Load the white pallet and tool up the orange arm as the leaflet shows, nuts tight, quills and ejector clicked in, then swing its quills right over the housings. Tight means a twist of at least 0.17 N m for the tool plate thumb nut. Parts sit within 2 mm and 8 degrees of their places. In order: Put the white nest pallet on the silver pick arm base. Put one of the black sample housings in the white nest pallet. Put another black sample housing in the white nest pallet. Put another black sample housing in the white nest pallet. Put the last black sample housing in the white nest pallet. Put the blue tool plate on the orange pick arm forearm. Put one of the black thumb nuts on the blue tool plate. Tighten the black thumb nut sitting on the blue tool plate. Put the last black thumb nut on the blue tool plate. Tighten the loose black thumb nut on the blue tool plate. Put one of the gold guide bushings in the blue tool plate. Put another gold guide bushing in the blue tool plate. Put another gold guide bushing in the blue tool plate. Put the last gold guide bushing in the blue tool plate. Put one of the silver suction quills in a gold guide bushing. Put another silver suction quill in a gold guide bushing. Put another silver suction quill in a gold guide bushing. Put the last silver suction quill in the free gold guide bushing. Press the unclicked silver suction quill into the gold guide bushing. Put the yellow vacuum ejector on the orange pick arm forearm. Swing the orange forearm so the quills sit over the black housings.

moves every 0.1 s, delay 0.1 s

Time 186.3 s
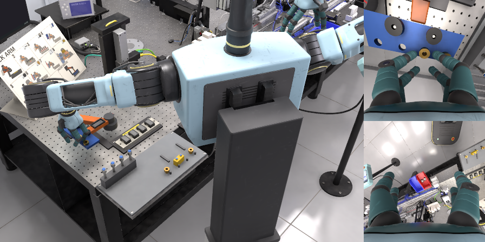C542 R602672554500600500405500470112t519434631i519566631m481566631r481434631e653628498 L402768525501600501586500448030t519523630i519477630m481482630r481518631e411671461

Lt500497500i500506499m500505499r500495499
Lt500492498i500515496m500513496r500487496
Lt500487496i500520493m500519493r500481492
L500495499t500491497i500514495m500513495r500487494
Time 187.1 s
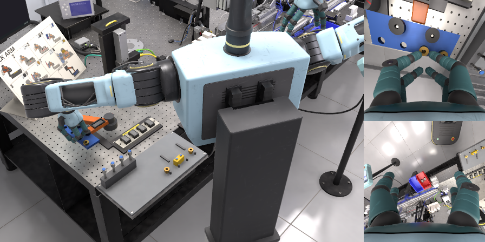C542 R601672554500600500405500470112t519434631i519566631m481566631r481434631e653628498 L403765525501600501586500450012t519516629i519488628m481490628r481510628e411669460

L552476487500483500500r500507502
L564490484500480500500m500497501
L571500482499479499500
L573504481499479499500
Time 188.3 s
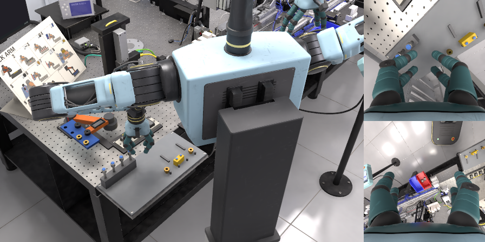C542 R602672554500600500405500470112t519434631i519566631m481566631r481434631e653628498 L466766509500600500599500514027t519522631i519479631m481478631r481522631e412676464

L560541484500479499500
L551538486500482499500
L540531489500486500500
L526520492500490500500
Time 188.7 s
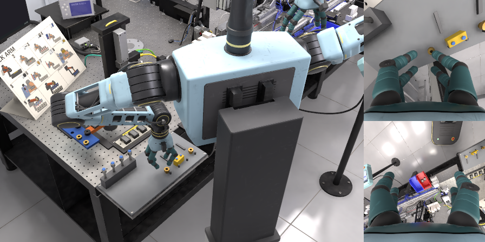C542 R602672554500600500405500470112t519434631i519566631m481566631r481434631e653628498 L484779504500600499594500535027t519522631i519479631m481478631r481522631e420691474

L514511495
hold
hold
hold
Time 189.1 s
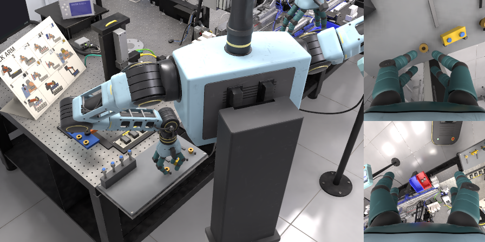C542 R602672554500600500405500470112t519434631i519566631m481566631r481434631e653628498 L489782503500600499591500541027t519522631i519479631m481478631r481522631e425697476

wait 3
L499499499
L498500499
hold
L499500499
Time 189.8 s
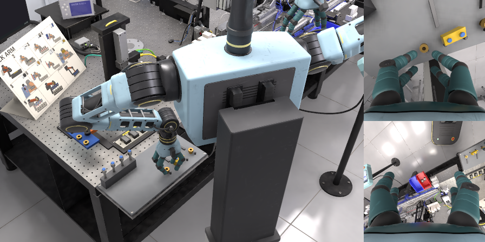C542 R602672554500600500405500470112t519434631i519566631m481566631r481434631e653628498 L489782503500600500591500541027t519522631i519479631m481478631r481522631e425697476

hold
hold
L500509498501500500500
L500518498
L500524498
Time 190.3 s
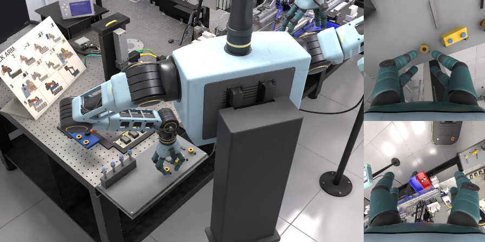C542 R602672554500600500405500470112t519434631i519566631m481566631r481434631e653628498 L489784503500600500591500541027t519522631i519479631m481478631r481522631e425697476

L499523498
L500515499
L499508499
hold
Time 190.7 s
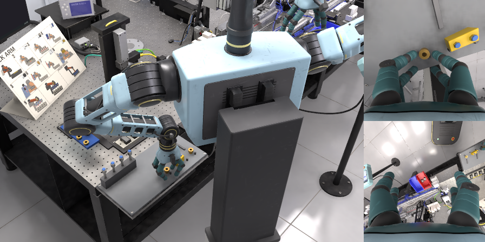C542 R602672554500600500405500470112t519434631i519566631m481566631r481434631e653628498 L489790503500600500591500541027t519522631i519479631m481478631r481522631e427700476

Lt500494500i500506500m500506500r500494500
Lt500497499i500502499m500502499r500497499
Lt500494498i500509497m500509497r500491497
Lt500495500i500505500m500505500r500495500
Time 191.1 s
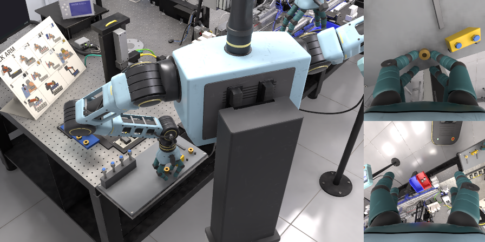C542 R602672554500600500405500470112t519434631i519566631m481566631r481434631e653628498 L489791503500600500591500541020t519518631i519482631m481481631r481518631e427700476

Lt500497501i500503501m500503501
Lt500502501i500497501m500502501r500498501
L500500499t500503500m500504501r500496501
Lt500495498i500506498m500504498r500496498
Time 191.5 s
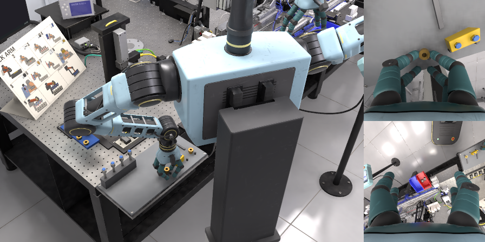C542 R602672554500600500405500470112t519434631i519566631m481566631r481434631e653628498 L489791503500600500591500541019t519517632i519482631m481486631r481514631e427700476

Lt500489496i500515495m500510495r500490495
Lt500485495i500521492m500516492r500484492
Lt500487495i500520491
Lm500510495r500490495
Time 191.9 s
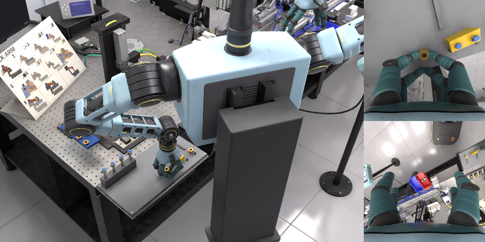C542 R602672554500600500405500470112t519434631i519566631m481566631r481434631e653628498 L489791503500600500591500541014t519514630i519484631m481494628r481506628e427700476

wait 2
L500491499
L498480499500501500500e492490502
L492463501500504500500
L482451505500507500500
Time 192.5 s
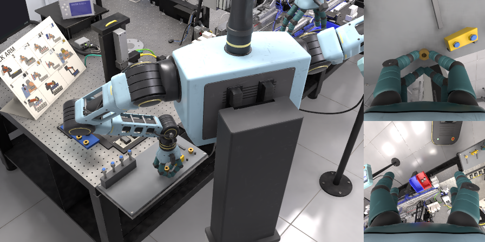C542 R602672554500600500405500470112t519434631i519566631m481566631r481434631e653628498 L489789503500600500591500541014t519514630i519484631m481494628r481506628e426699476

L467450509500510500500
L452455514500513500500
L442462517500514500500
L436467519500515500500
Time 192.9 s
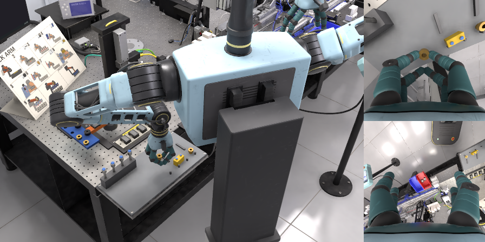C542 R602672554500600500405500470112t519434631i519566631m481566631r481434631e653628498 L480774506500600501595500532014t519514630i519484631m481494628r481506628e418688472

L434469519500515500500
L433470519500515501500
L434470520500515501500
L434471520500515501500
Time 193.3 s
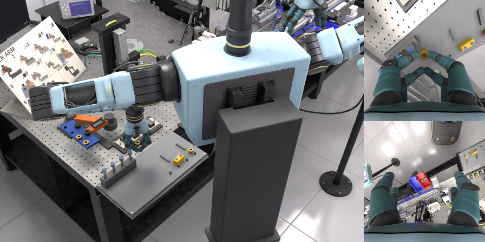C542 R602672554500600500405500470112t519434631i519566631m481566631r481434631e653628498 L460763512500600501599499516014t519514630i519484631m481494628r481506628e412675462

L433473520500516500500
L432477520500516500500
L430485520501516501500
L429493521501516501500
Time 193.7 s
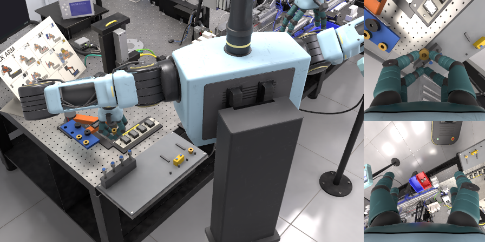C542 R602672554500600500405500470112t519434631i519566631m481566631r481434631e653628498 L441755518500600500600500501014t519514630i519484631m481494628r481506628e410667455

L430505520501517501500
L432514520500517501500
L435523519501516501500
L439528518501515501500e503514528
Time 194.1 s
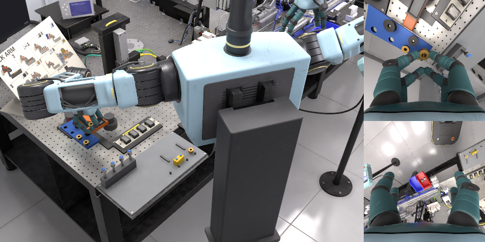C542 R602672554500600500405500470112t519434631i519566631m481566631r481434631e653628498 L415755526501600500598500480014t519514630i519484631m481494628r481506628e410667457

L451527513501512501500e503511528
L465521509501509502500e503510523
L480512505
hold
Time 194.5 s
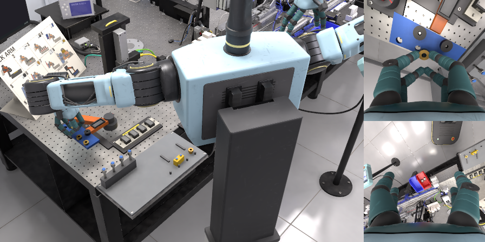C542 R601672554500600500405500470112t519434631i519566631m481566631r481434631e653628498 L399763531501600501595499468014t519514630i519484631m481494628r481506628e411671465

hold
L500500499
hold
hold
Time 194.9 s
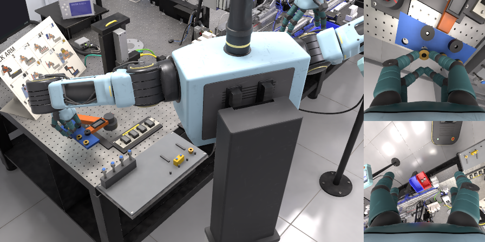C542 R602672554500600500405500470112t519434631i519566631m481566631r481434631e653628498 L395765532500600501593501465014t519514630i519484631m481494628r481506628e412672467

hold
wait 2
L502499499
hold
hold
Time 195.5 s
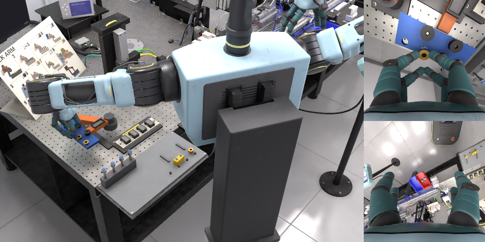C542 R602672554500600500405500470112t519434631i519566631m481566631r481434631e653628498 L395765532499600501593501465014t519514630i519484631m481494628r481506628e412672467

hold
L500502500
L500505500
L501506500500501501500
L501505499
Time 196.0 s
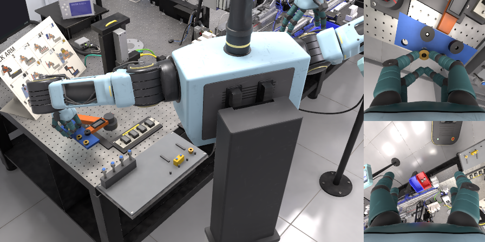C542 R602672554500600500405500470112t519434631i519566631m481566631r481434631e653628498 L395766532499600501593501464014t519514630i519484631m481494628r481506628e412672467

L501504499
L501504499500500500500
L500505499
L500505499
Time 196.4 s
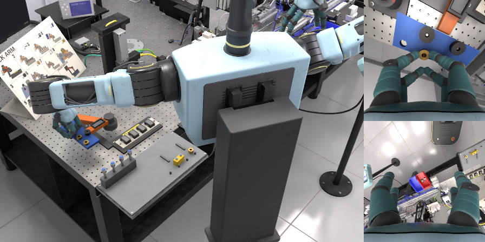C542 R602672554500600500405500470112t519434631i519566631m481566631r481434631e653628498 L396767532499600501593502464014t519514630i519484631m481494628r481506628e412673468

hold
hold
hold
hold
Lt500491497i500516494m500507497r500493497
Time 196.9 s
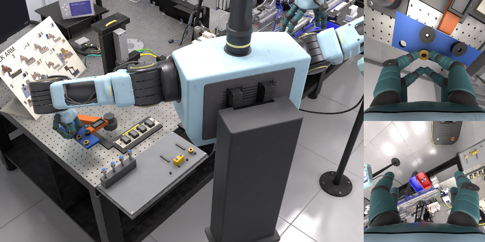C542 R602672554500600500405500470112t519434631i519566631m481566631r481434631e653628498 L396768532499600501593501464015t519515630i519483631m481493628r481506628e412673468

Lt500497499i500505498m500502499r500498499
Lt500501500i500499500m500499500r500501500
Lt500503500i500497500m500497500r500503500
Lt500505500i500496500m500496500r500504500
hold
Li500497500
Li500497500
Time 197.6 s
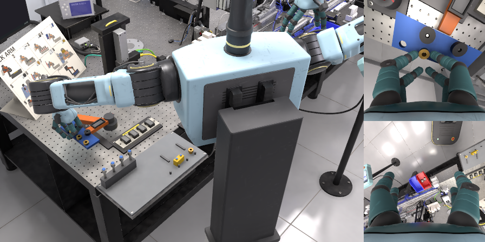C542 R602672554500600500405500470112t519434631i519566631m481566631r481434631e653628498 L396768533499600501593501464021t519518630i519481630m481489628r481510628e412673468

Lt500503501
Li500497501
hold
Lt500503501
L501499499t500505501i500498500m500495501r500505501
L501492499t500506501i500497500m500492502r500508502
L503483499500498500500t500506501i500498500m500492502r500509502
L514470499500495500500t500501500i500501500m500494502r500507502
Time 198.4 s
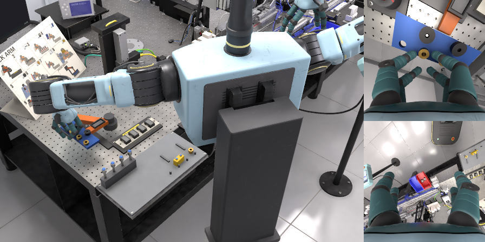C542 R602672554500600500405500470112t519434631i519566631m481566631r481434631e653628498 L396768532499600501593501464029t519522631i519477631m481486629r481514629e412673468

L529464498500491500500t500498500m500496501
L547474497500487500500t500497500m500497501
L561489496499485500500
L570503497499484499500r500501500
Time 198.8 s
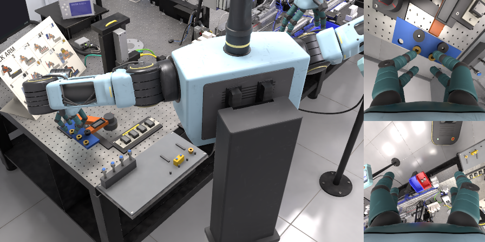C542 R601672554500600500405500470112t519434631i519566631m481566631r481434631e653628498 L403759532499600502596502472029t519523631i519478631m481480631r481520631e411669463

L574510497500484499500
L574513497500484499500
L574513496500484499500
L574513496500485499500e506514523
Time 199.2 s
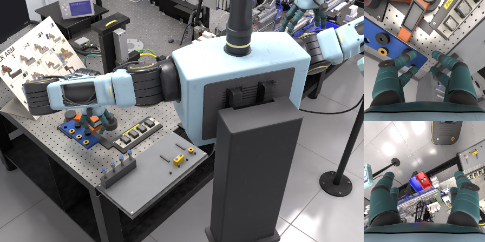C542 R602672554500600500405500470112t519434631i519566631m481566631r481434631e653628498 L426761532498600501599502489027t519522631i519478631m481479631r481521631e411671464

L574513496500484499500
L574513497500484499500
L574513497500484499500
L574514497500485499500
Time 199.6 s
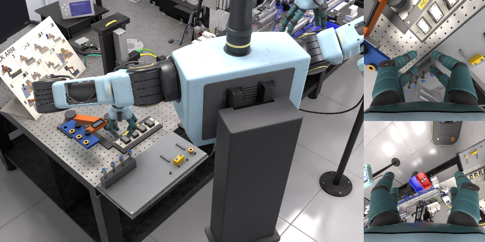C542 R602672554500600500405500470112t519434631i519566631m481566631r481434631e653628498 L446764531499600500600501505027t519522631i519478631m481479631r481521631e414676472

L573515497501485499500
L573517496501484499500
L573518496501484499500
L572520496500484499500e538533534
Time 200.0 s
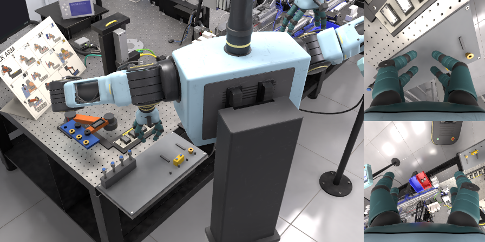C542 R602672554500600500405500470112t519434631i519566631m481566631r481434631e653628498 L473770530499600500597501524027t519522631i519478631m481479631r481521631e421686483

L571521497500484499500
L570522497500485499500
L566521496501485499500
L555517497501488499500
